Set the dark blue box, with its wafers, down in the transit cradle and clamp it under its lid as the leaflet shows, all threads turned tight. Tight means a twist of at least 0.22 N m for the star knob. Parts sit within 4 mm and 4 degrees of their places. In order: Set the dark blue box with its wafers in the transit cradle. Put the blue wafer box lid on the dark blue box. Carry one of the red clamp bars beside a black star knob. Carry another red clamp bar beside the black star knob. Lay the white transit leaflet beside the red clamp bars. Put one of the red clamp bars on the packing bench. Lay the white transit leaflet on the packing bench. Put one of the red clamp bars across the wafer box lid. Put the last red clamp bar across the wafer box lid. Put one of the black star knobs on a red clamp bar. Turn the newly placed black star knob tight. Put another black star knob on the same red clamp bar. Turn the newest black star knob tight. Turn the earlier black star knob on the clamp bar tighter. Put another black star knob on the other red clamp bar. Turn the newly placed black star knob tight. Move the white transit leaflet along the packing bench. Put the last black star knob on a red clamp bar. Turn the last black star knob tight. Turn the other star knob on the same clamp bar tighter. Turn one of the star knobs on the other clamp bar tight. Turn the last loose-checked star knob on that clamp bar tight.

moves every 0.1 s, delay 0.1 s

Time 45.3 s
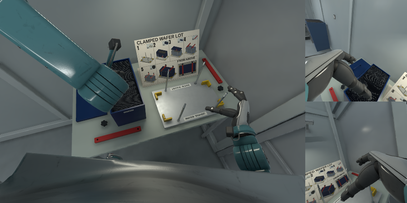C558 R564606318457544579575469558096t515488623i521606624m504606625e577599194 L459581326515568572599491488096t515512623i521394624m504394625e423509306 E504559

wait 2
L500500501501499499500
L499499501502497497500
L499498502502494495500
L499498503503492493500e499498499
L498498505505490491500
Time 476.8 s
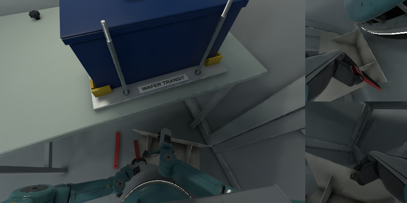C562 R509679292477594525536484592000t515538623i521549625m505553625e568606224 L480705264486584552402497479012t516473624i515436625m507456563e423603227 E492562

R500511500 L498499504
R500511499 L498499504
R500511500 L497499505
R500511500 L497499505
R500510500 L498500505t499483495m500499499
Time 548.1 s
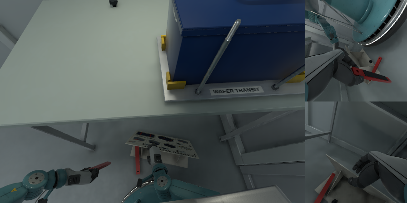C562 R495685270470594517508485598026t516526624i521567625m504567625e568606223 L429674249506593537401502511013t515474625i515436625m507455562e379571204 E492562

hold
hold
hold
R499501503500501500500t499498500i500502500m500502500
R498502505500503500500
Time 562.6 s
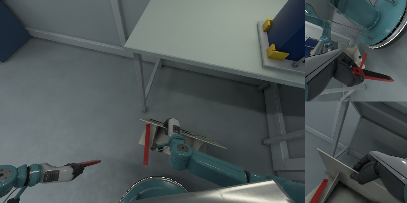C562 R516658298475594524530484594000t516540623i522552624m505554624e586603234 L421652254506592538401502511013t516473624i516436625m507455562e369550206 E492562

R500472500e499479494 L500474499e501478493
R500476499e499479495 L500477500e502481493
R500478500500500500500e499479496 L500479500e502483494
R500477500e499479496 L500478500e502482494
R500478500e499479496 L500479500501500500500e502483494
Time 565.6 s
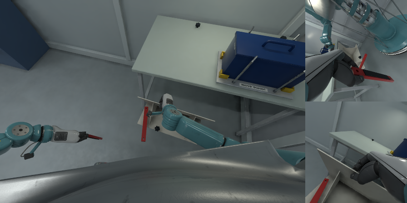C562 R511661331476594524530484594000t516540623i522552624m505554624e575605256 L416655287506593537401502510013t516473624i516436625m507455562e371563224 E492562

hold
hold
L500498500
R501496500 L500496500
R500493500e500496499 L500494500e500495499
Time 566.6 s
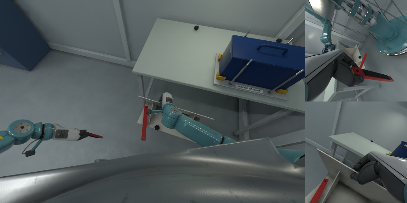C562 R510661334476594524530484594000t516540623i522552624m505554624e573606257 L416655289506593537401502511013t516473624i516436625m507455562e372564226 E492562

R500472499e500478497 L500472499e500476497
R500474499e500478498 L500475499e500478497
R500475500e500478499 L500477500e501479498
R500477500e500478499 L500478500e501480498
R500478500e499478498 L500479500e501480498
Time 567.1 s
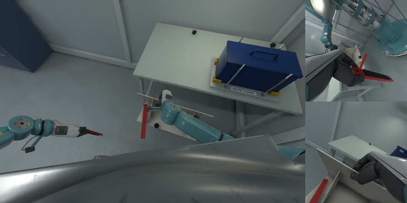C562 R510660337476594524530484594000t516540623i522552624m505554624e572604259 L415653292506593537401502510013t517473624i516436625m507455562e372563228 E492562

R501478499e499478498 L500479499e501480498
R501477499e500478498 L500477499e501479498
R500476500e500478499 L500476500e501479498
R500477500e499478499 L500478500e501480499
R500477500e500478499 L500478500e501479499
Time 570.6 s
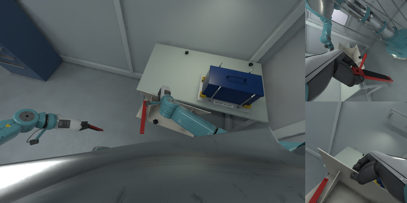C562 R509661344476594524530484594000t516540623i522552624m504554624e568606262 L414656299506593537401502510013t516473624i516436625m507455562e374568232 E492562

R501493500
R501494500
R500495499
R500496499
hold
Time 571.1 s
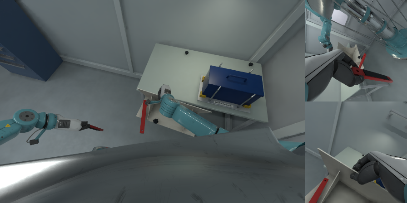C562 R509659344476594524530484594000t516540623i522552624m504553624e569605262 L414656299506593537401502510013t516473624i516436625m507455562e374568232 E492562

hold
hold
hold
hold
R501498500
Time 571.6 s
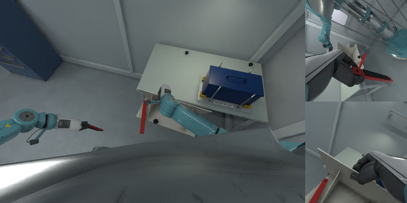C562 R509659344476594524530484594000t516540623i522552624m504553624e569605262 L414656299506593537401502510013t516473624i516436625m507455562e374568232 E492562

hold
hold
hold
B504500500
B515503500
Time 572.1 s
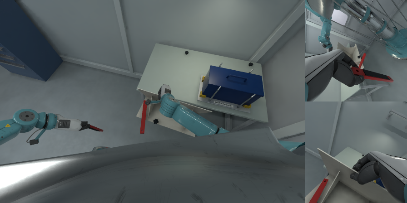C562 R509659344476594524530484594000t516540623i522552624m504553624e569605262 L414656299506593537401502510013t516473624i516436625m507455562e374568232 E492562

B529507500
B542510500
B551512500
B554513501
B551513501
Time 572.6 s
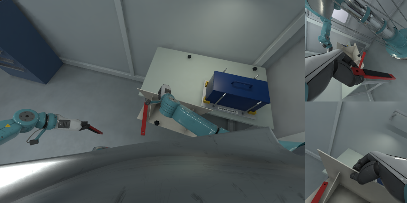C562 R509659344476594524530484594000t516540623i522552624m504553624e568605265 L414656299506593537401502510013t516473624i516436625m507455562e373568235 E492562

B543511500
B531508500
Ri497484492 B515504500
B506499500
B510494500
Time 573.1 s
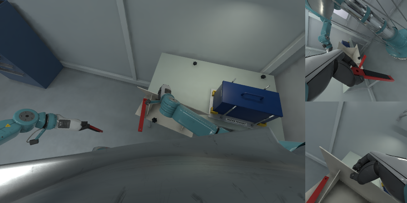C562 R509659343476594524530484594000t517539623i525552624m504553624e570605261 L415656298506593537401502511013t516473624i516436625m507455562e375568231 E492562

B523490500
Rt504529486i493487494 B536487500
B546484500
B553481500
B557478500
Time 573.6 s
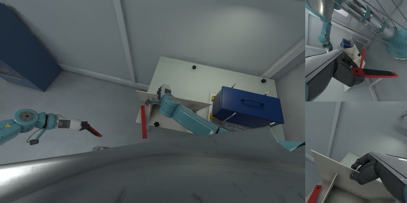C562 R509659343476594524530484594000t517539623i527549624m504554625e570605262 L415656299506593537401502510013t516473624i516436625m507455562e374568232 E492562

B559477499
B558478499
Rt506530485i493487493m501490495 B555480500
B549482500
L500499497500500500500 B540485500
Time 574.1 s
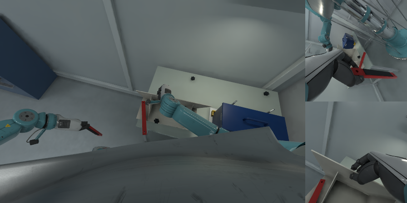C562 R509659343476594524530484594000t516539624i521550624m504554625e570605264 L414656298506593537401502510013t516473624i516436625m507455562e374568234 E492562

Ri501488494 B530489500
Ri503489495 B519493500
B508497500
Ri500486493
L499498497
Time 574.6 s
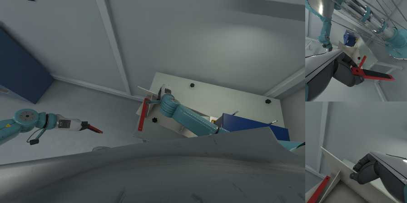C562 R509659343476594524530484594000t517539624i522552624m505552624e569605261 L414656298506593537401502510013t516473624i516436625m507455562e373568231 E492562

hold
Rt504529485i496486493m500493496
hold
hold
Ri493486493
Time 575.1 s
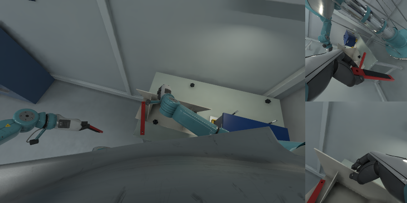C562 R509659343476594524530484594000t518538624i527550623m505553624e569605262 L414656299506593537401502510013t516473624i516436625m507455562e374568232 E492562

hold
hold
Ri498487494m500491495
R501498501
R502499502
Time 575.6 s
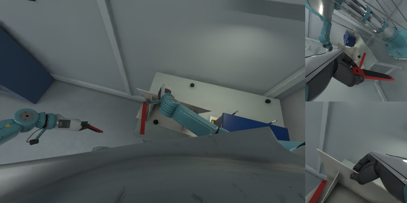C562 R509659344476594524530484594000t516539624i521551624m504552624e569605262 L414656299506593537401502510013t516473624i516436625m507455562e374568232 E492562

R503499504i496485493m501493497
R504500506500501500500
R505500507
R505500508
R506500510500501500500
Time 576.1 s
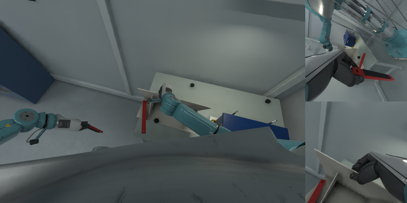C562 R511659347476594524531484594000t517539624i524550624m505553624e569605264 L414656299506593537401502510013t516473624i516436625m507455562e374568232 E492562

R507500511
R507501511499501500500
R507501511499501500500
R506501510500501501500
R506503510500501501500
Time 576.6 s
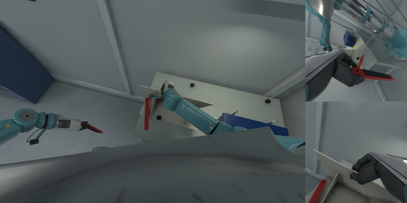C562 R514661352477594524533484593000t517539624i524550624m505553624e569604267 L414656299506593537401502510013t516473624i516436625m507455562e374568232 E492562

R507504510500502500500
R506504510
R506505509
R506505508500501500500t506530485i495485492
R506504507
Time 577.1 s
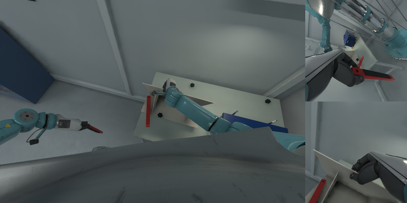C562 R517664357477594525534484592000t517539624i524550624m505553624e568603270 L414656299506593537401502510013t516473624i516436625m507455562e374568232 E492562

R504503507
R503503505
R501504502
R500504500
R500505499
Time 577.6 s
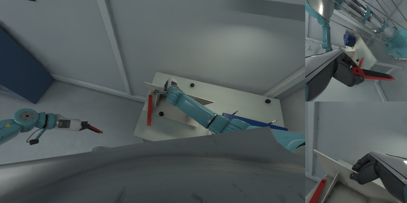C562 R519667361477594525535484592000t517539624i523550624m505553624e566602273 L414656299506593537401502510013t516473624i516436625m507455562e374568232 E492562

R500504499
R500504500
R500503500
R500503500
R500503499
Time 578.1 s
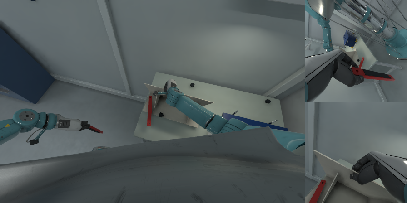C562 R519670361477594525535484592000t517539624i523550624m505553624e565602273 L414656299506593537401502510013t516473624i516436625m507455562e374568232 E492562

R500502499
R500502499
hold
R500500498t506531484i496486492
R498501494
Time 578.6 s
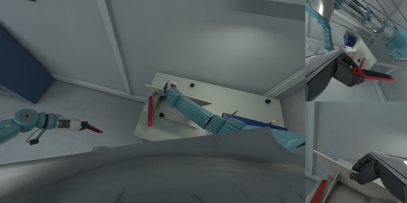C562 R519671361477594526535483592000t517539624i523550624m505553624e564602273 L414656299506593537401502510013t516473624i516436625m507455562e374568233 E492562

R497502491
R497502490
R497503490
R497504489
R497504490
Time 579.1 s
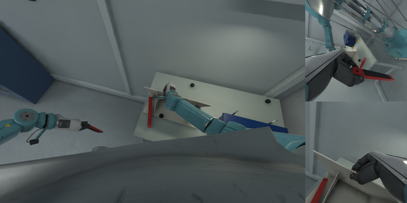C562 R518673357477594526535483592000t516539624i524550624m505554624e564603270 L414656299506593537401502510013t516473624i516436625m507455562e374568233 E492562

R497503491
R498502493
R499501496
hold
hold
